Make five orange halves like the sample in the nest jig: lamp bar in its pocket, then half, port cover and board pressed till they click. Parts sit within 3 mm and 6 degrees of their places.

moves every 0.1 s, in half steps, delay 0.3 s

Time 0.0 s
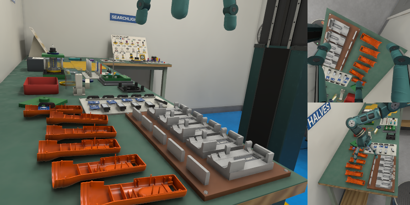C515 R508489334500600500407500464148t500416653i573542653m427542653e528411378

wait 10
R498502500
R488506502500506502500
R474512505498514504500
R458520505496522508500
R444528512496528510500e483552525
R435532518496534510500e485570536
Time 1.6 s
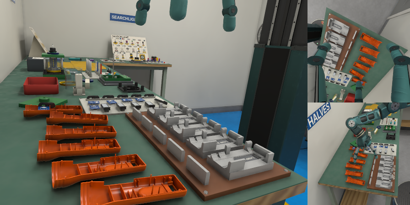C515 R507490334500600500406500466148t500416653i573542653m427542653e528413379

R431534526494538512500e483574539
R433532532494542512500
R439530538494542510500
R445528540494540510500
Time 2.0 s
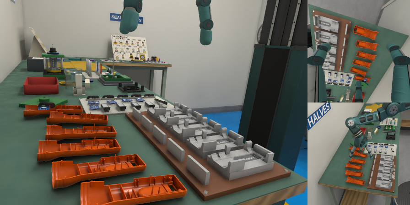C515 R497494336494600498402494482148t500416653i573542653m427542653e524422384

R455522539494536508500
R467518535494530506500
R477512527496522504500
R487506516498512502500
